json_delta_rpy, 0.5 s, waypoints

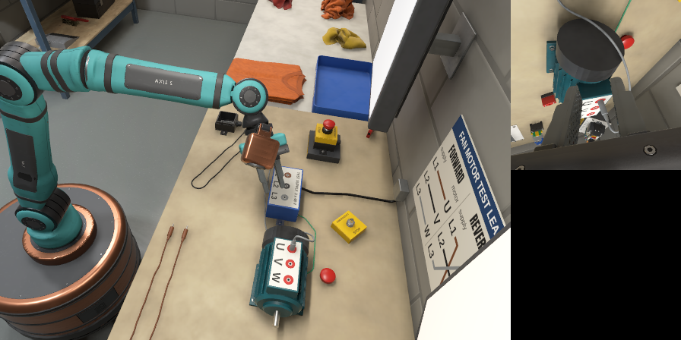R 845 -204 190, 30 -58 -75, 95 27 17, 30. Camera 744 -739 837, 6 67 -74, 100 -2 6

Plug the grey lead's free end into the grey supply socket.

{"arm": {"position": {"x": 9.2, "y": 120.4, "z": -29.3}, "rotation": {"roll": 32.5, "pitch": 5.4, "yaw": -14.3}}}
